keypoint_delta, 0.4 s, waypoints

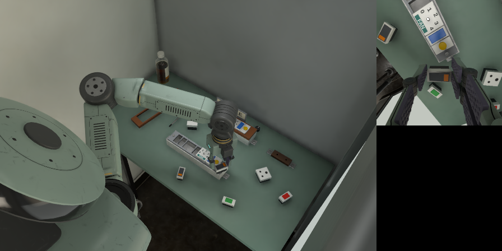R 91 1020 616, 0 100 0, 93 0 38, 41. Base. Camera 1130, -1 80 60, 100 1 0

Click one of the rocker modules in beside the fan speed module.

R423498586522499485476500515 B500500500
